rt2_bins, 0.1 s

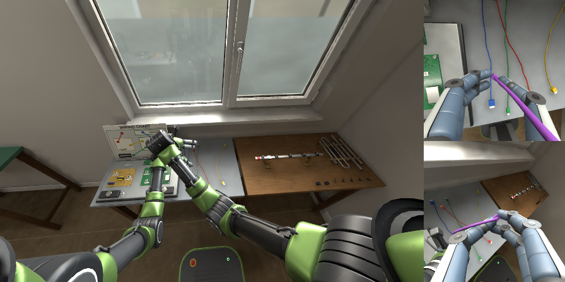R 597 60 1108, 41 -68 -61, -51 -72 47, 0, tips 0 -5 143, 12 13 148, -12 -2 142. L 618 124 867, 27 -18 -95, -16 -98 14, 11, tips 0 15 145, 12 -13 147, -12 -14 146. Base. Camera 113 -4 1668, 67 -5 -74, -7 -100 0

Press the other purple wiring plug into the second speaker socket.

0 128 128 128 128 128 128 255 128 128 128 128 128 128 128 128 128 128 128 128 128 128 128 250 128 127 128 128 129 128 128 129 128 128 128 128
